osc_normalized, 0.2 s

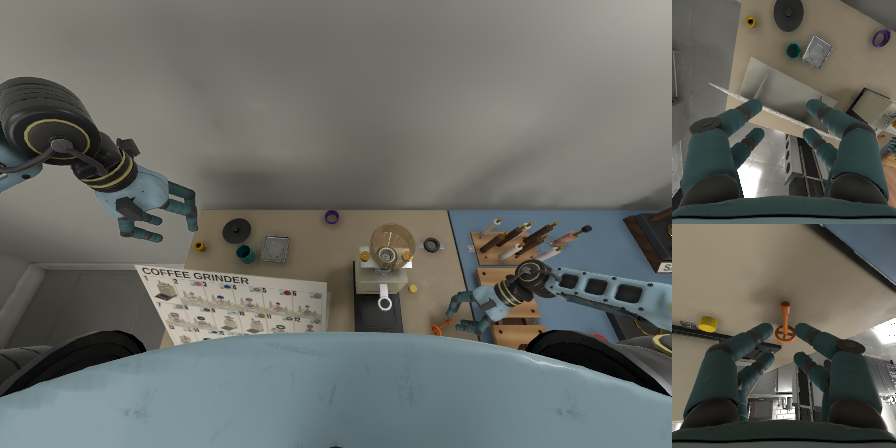R 209 -334 806, -26 51 -82, -89 -46 -1, 21, tips 19 -19 131, 19 19 131, -19 19 131, -19 -19 131. L 332 297 1125, 0 0 -100, 35 -94 0, 44, tips 19 30 131, 19 -30 131, -19 -31 131, -19 30 131. Base. Head 0 62. Camera 117 0 1525, 47 0 -88, 0 -100 0

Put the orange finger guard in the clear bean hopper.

[-0.014, 0.019, -0.052, 0.000, 0.015, 0.014, 0.63, 0.000, 0.000, 0.000, 0.000, 0.000, 0.000, 0.000, 0.000, 0.000, 0.000, 0.000, 0.000, 0.000, 0.000, 0.000, 0.000, 0.000, 0.000, 0.20, 0.000, 0.000, 0.000, 0.000, 0.000, 0.000, 0.000, 0.000, 0.000, 0.000, 0.000, 0.000, 0.000, 0.000, 0.000, 0.000, 0.000]
